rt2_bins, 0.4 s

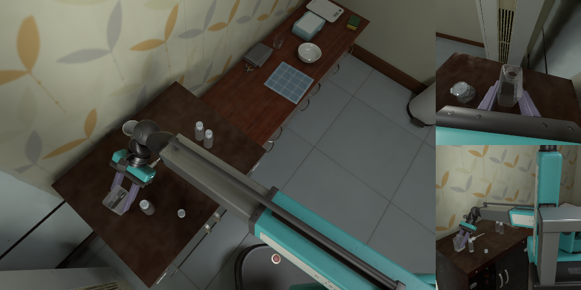R 412 676 40, -56 44 -70, 61 79 0, 46. Camera 215 426 896, 41 -9 -91, -8 -100 6

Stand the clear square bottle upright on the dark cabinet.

0 128 128 128 128 128 128 132
